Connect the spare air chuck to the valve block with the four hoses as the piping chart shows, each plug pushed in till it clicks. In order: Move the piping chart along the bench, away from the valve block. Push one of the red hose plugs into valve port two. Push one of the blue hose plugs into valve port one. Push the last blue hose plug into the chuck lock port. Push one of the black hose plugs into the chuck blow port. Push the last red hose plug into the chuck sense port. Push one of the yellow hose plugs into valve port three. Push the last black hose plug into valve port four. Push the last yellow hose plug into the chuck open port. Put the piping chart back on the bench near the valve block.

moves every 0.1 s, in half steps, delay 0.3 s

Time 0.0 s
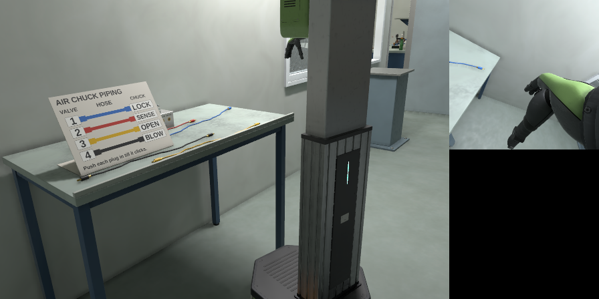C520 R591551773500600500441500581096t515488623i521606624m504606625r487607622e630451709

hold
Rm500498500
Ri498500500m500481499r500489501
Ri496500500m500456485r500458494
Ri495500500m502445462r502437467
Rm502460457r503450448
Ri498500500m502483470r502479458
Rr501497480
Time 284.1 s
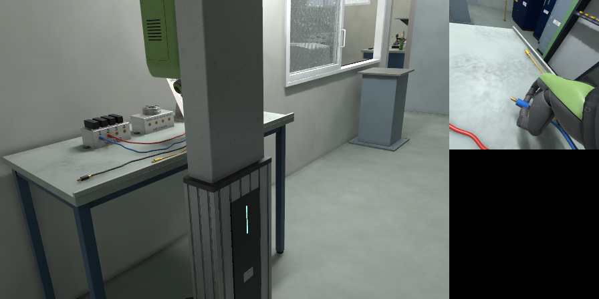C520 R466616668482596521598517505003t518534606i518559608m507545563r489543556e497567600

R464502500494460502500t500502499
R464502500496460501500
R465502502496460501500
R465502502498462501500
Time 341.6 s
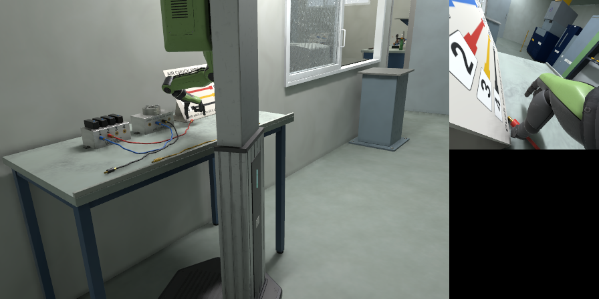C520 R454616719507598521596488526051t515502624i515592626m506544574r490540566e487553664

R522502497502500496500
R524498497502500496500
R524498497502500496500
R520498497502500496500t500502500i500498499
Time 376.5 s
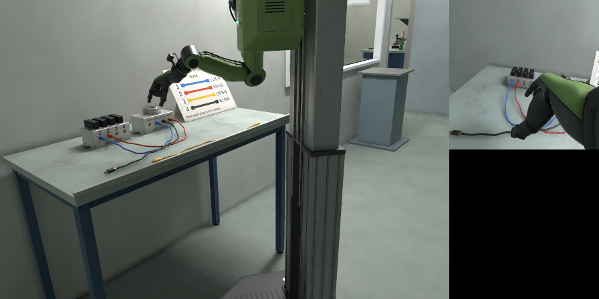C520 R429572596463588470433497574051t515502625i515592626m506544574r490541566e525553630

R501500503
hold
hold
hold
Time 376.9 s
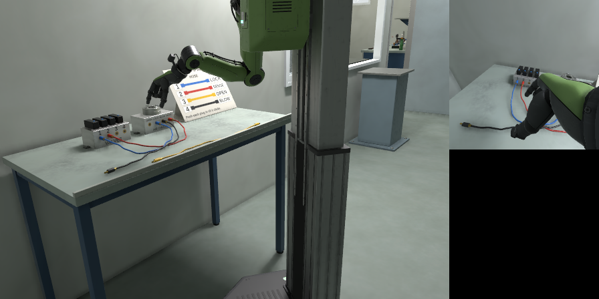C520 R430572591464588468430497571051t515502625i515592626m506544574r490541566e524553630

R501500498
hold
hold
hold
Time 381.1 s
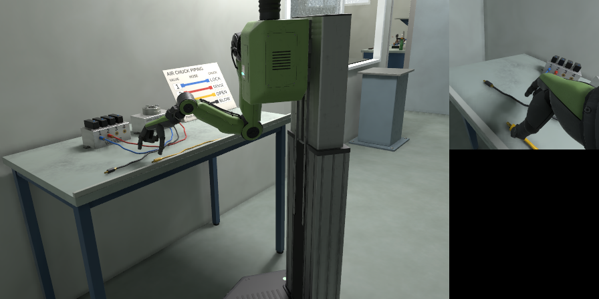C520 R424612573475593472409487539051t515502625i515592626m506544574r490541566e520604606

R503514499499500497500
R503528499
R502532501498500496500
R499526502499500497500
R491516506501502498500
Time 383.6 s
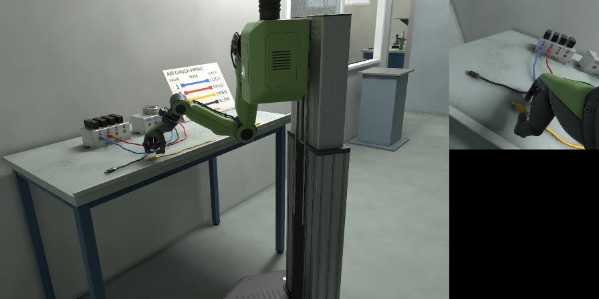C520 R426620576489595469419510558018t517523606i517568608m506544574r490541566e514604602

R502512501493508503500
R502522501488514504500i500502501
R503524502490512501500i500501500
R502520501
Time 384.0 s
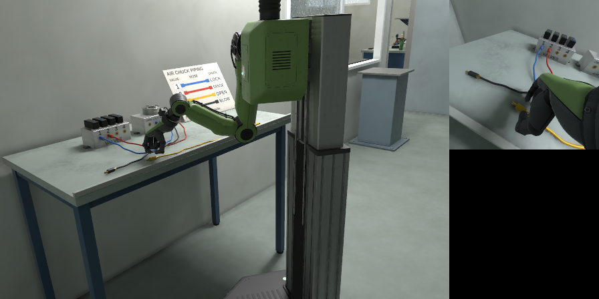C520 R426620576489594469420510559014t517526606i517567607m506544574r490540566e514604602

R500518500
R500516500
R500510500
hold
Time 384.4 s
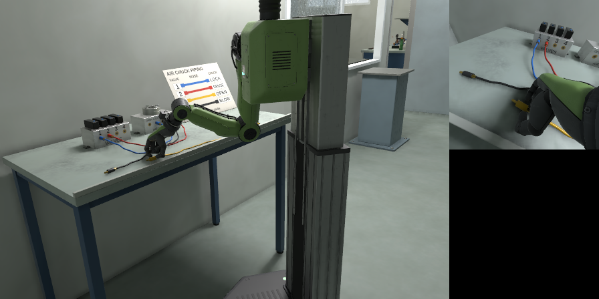C520 R427625576486592464424513563015t517526607i517568608m506544574r490540566e517604603

hold
Rt501505499i500497501
Ri500496501
hold
Rt500502500i500496501
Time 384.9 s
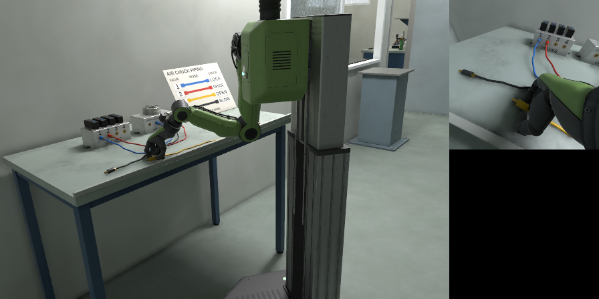C520 R426626576486592464423512563015t517526607i518567607m506544574r490540566e518604603

Ri500496501
Rt500502501i500496501
Rt500503500i500496500
Rt500501500i500496500
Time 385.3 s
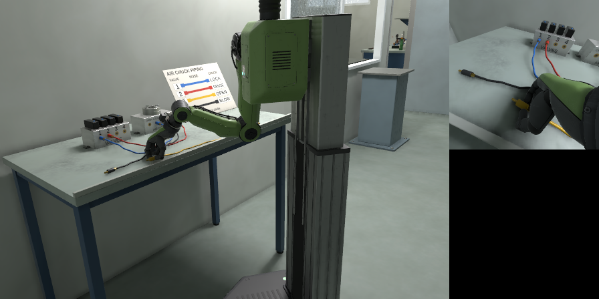C520 R426626576486592464423512563008t518531606i518563607m506544574r490540566e518604603

Rt500501499i500499500
Rt501505497i501496498m500500497r500500497
Rt501509495i501492496
Rt501509496i502492496m500500497r500500497
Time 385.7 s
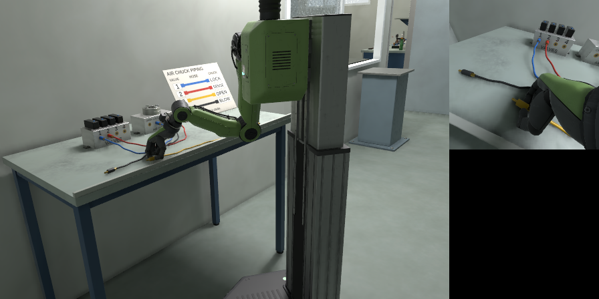C520 R426626576486592464423513563004t517532607i518559607m506544574r490540566e518604603

R501502498t501509496i502490495m500500497r500500497
R501496498t501509497m500500497r500500497
R501486498m500500497r500500497
R501474498501500503500t501507497i501492496m500500497r500500497
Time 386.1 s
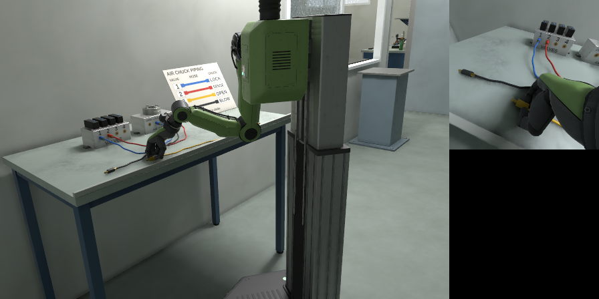C520 R426626576486592464423513563002t518534605i518558607m506544571r490540563e518604603

R500464500t501504499i501495498m500500497
R500456500502500504500t501503499m500500497r500501497
R498452499502500504500m500500497
R498468499
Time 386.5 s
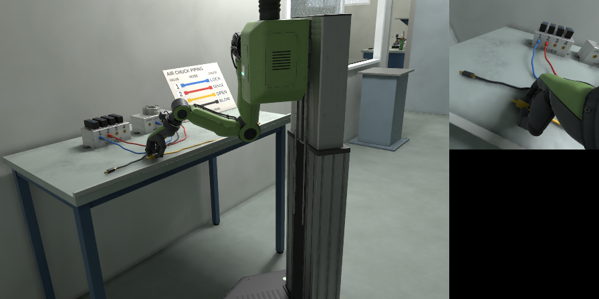C520 R427624576486592464424513563002t517534605i519558607m506544568r490540560e517604603

Rm500501498r500501499
hold
hold
R487496513498510499500
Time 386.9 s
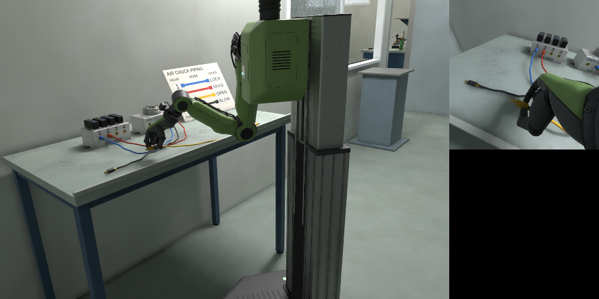C520 R426615576483592466423510564002t518534606i519558608m506544564r490541557e514604604

R474496526498520499500
R465496537498528496500
R464498541494534494500
R462496542494536494500
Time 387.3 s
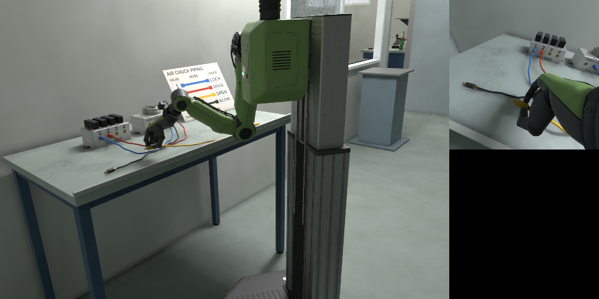C520 R425614578482592466426510567003t518534606i519558608m506545563r490542556e513604604

R463496540494536494500
R463496540494536494500
R465498540493538496500
R465498540493538496500
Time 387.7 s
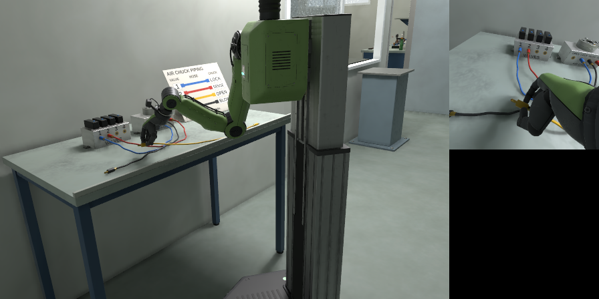C520 R417614586478592467444516581003t518534606i519558608m506545563r490542556e504602607

R465496540493538496500
R465496540495536497500
R467496538495536497500
R467496538495536497500
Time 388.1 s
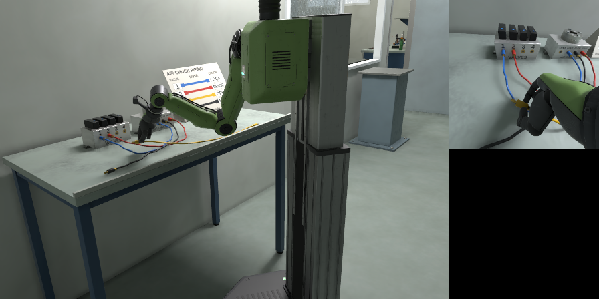C520 R410614593473591469465521591003t518534606i519558608m506545563r490542556e495599608

R467496538495538497500
R468498536494538498500
R468498536494538498500
R468496536494536498500
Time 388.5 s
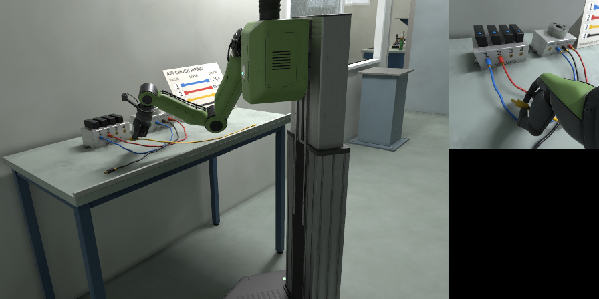C520 R402613601467590473493526596003t518534606i519558608m506545563r490542556e486595608

R468496536495536497500
R469498535494538498500
R469498535494538498500
R469498537496536500500
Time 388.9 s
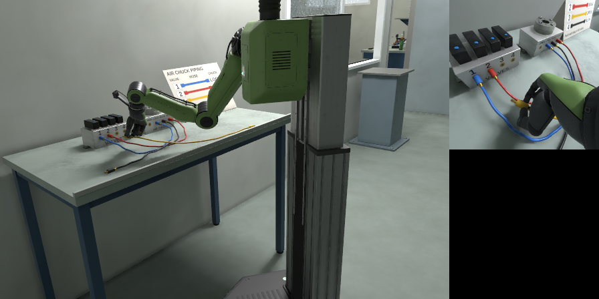C520 R395613609462590478519531593003t518534606i519558608m506545563r490542556e477590608

R471500538496536500500
R473506542496538500500
R477512544496536500500
R484518544500528500500t501503499i500495496r500501500
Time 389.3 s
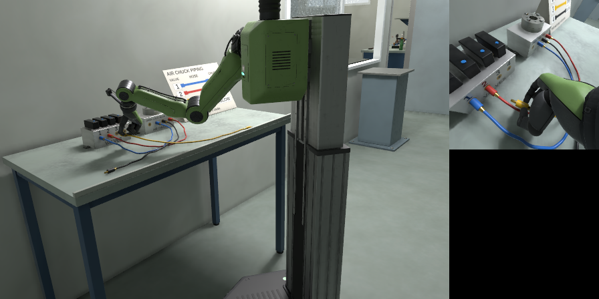C520 R388612616458589485543534583003t517534606i519558608m506545563r490542556e469585607

R494522539502518501500t502504499i501494496
R501514524t502503499i501495497
R502504508t501503499
R502500501500500500500
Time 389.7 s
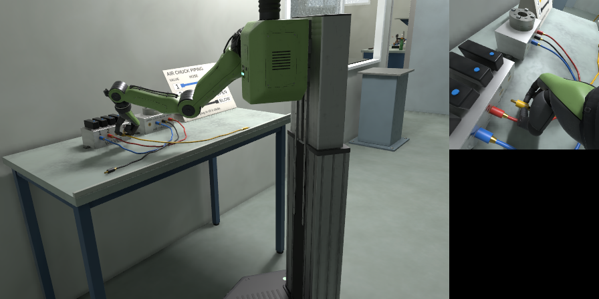C520 R384616625456589493561536571003t517534606i518558607m506545563r490543556e462578607

hold
hold
hold
hold
R494496501501498503500
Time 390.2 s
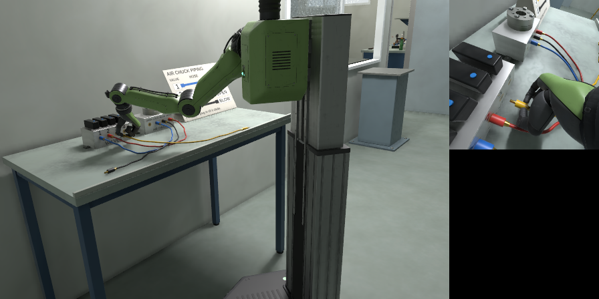C520 R384617628455589494562536570003t518533607i519558607m506545563r490543556e462578608

R490494505501496506500
R487496509
R489498510501500503500
R490500508
R491500506
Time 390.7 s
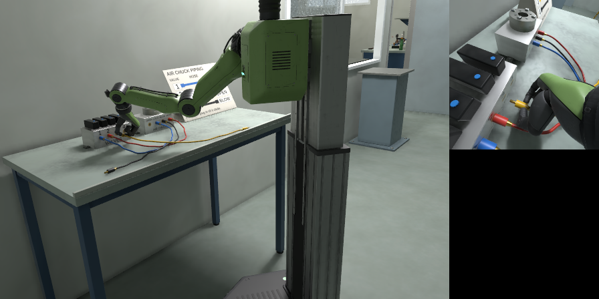C520 R382616628454588494560536571003t518533607i519558607m506545563r490543556e462578608

R492500505500500500500
R494498506
R494500506500500500500
R494500506
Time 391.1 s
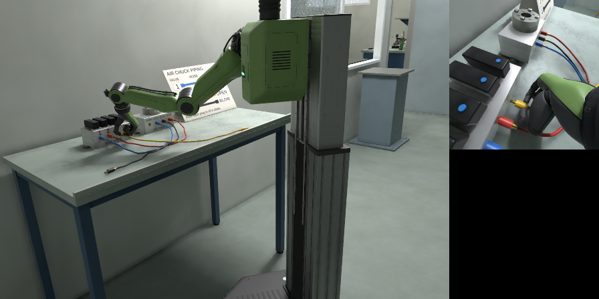C520 R380616630453588494560537571003t518533607i519558607m506545563r490543556e461576608

R495500504
R495500504t501504498
Rt501505498i501494497
R496500502t501506497i501493496
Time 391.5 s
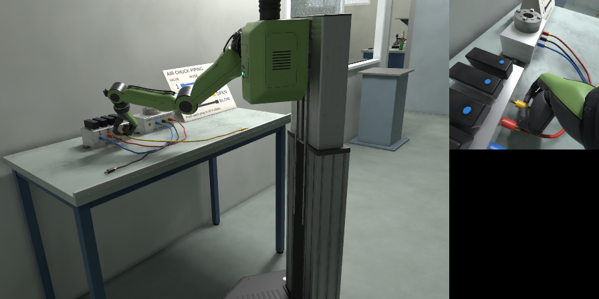C520 R379616631453588493560537571003t518533607i519558607m506545563r490543556e459575608

Rt502507497i502492496
Rt502508496i502491495
Rt502509496i502490494
hold
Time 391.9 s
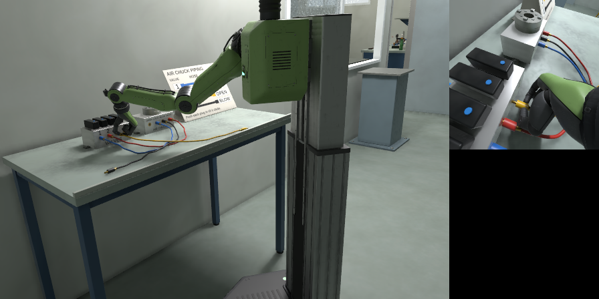C520 R379616631453588493560538571003t517534606i518558607m506545563r490543556e459574608

Rt502511495i502488493
Rt503518490i503482488m500500501
Rt504521488i504479485
Rt504522488i503478484
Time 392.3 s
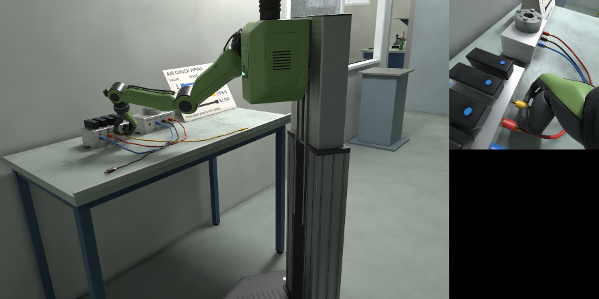C520 R379616631453588493560538571002t517534606i519558607m506545563r490543556e459574608

Rm500500499
R495500504499500502500t504522487
R491500506
R489498507
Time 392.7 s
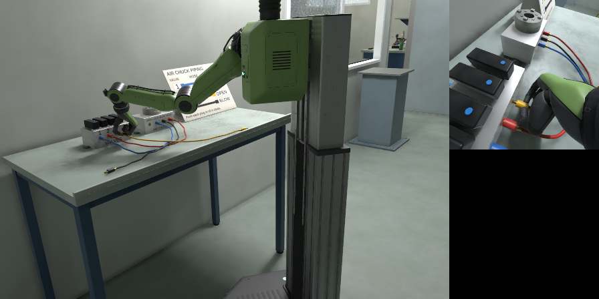C520 R379616631453588493560538571002t517534606i518558607m506545564r490543556e459574608

R486498508
R486498508499500502500
R485496509
R484496511
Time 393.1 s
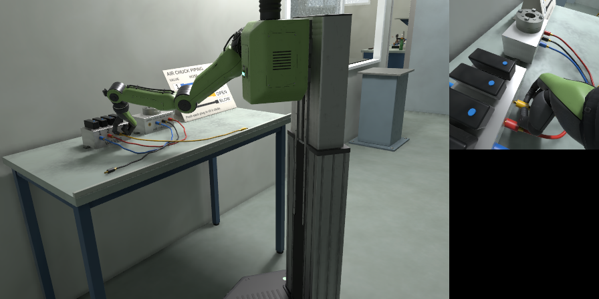C520 R378616632452588493560538570002t517535606i518558608m506545562r490543556e458574608

R481496512499500502500
R480496513
R480498513
R480496513500498504500
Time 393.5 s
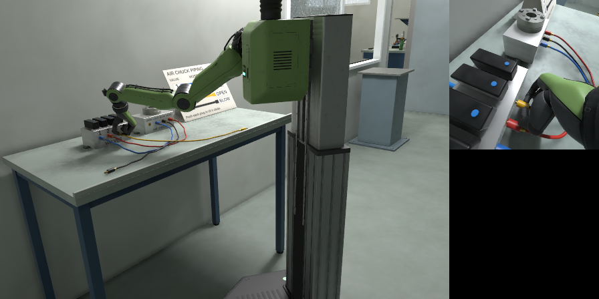C520 R377616632452588493560539570001t516535605i518558608m506545562r490543556e457572608

R479496515
R477496518
R493506503500500500500
hold
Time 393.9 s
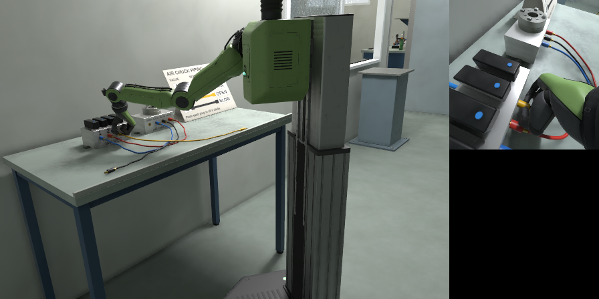C520 R376616633452587492560540570001t515536605i518559608m506545562r490543556e456571608

R496506502
Rt505521487i505478485
hold
hold
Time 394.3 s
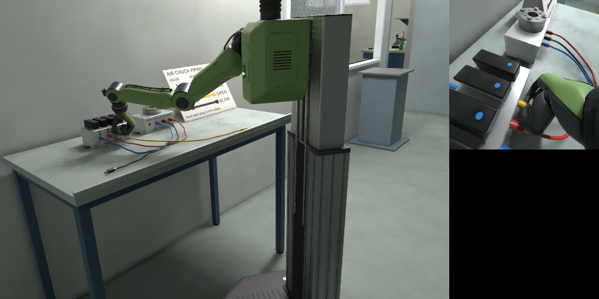C520 R376616633452587492560540569001t515536605i518559608m506545562r490543556e456571608

R497504501500500500500
hold
hold
hold
R497502501
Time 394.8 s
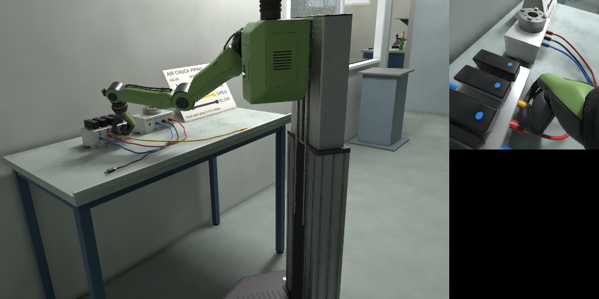C520 R376616633451587493560539570001t515536605i518559608m506545562r490543556e456571608

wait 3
Rt504517490i504482488
Rt501507497i501492497
Rt500499500i500500501
Rt500498500i500502500
Rt501497500i500503499
Rt501496500i500503499
Rt501494502i499505500m500499505r500498504
Rt501497501i499503500m500498507r500497506
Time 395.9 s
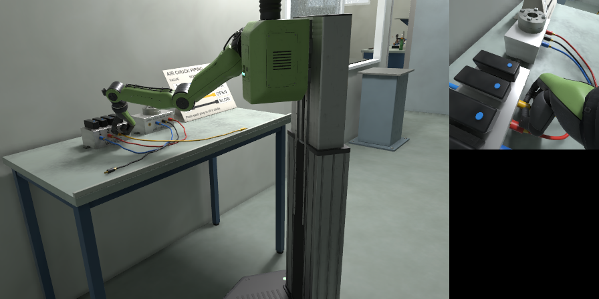C520 R376616633451587493560539570003t515534605i518560609m506545562r490543556e457572608

R503498499m500498508r500497507
R507488497500498496500t501500500m500500506r500499505
R513476494502492494500t501500500m500501504r500500504
R522466469504476490500m500501503
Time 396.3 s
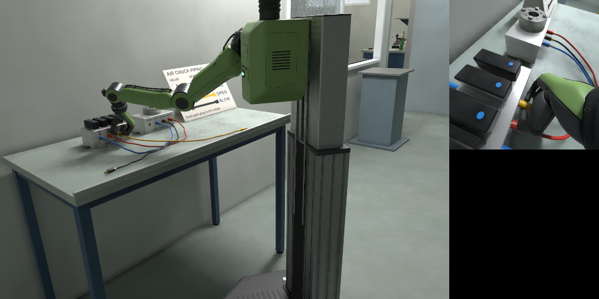C520 R376617633452587493560539570011t516529606i517565608m506543567r490541560e457571608

R530468438505456489500t500497500i500503500
R528480418504444490500t500494501i500506500
R519494413503438492500
R512502413503436495500t500497500
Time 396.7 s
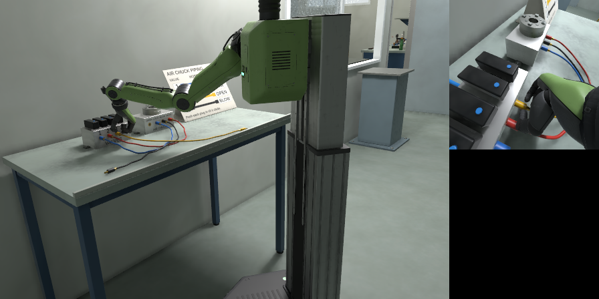C520 R378613631456589490556536574011t517529606i517565608m506543573r490540565e458573608

R509504414502434497500
R509506414503436499500
R510504409502436501500
R510504409502436501500
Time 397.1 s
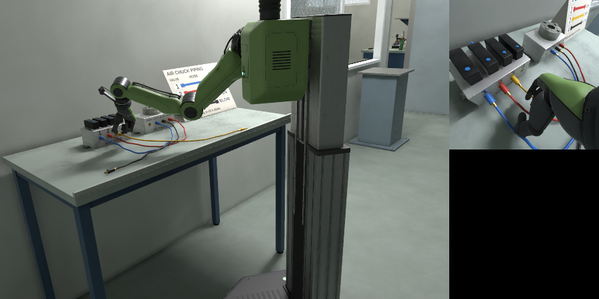C520 R383610616466591478527532591019t517523607i517571608m506544574r490540566e464581605

R511504408503436502500
R511506408504436505500
R510506405503436507500
R511504403505436508500
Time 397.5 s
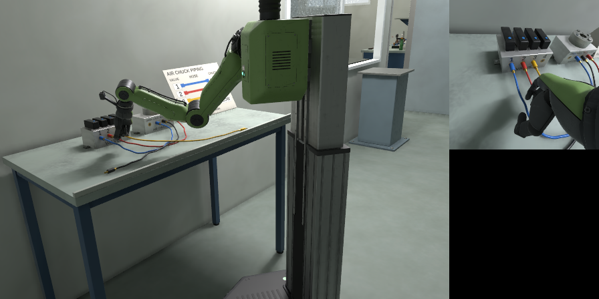C520 R386611598479592467484530594019t517523606i517571608m506544574r490540566e469588599

R512504401505436510500
R511506400506436513500
R512508399506438513500
R514520400508440514500
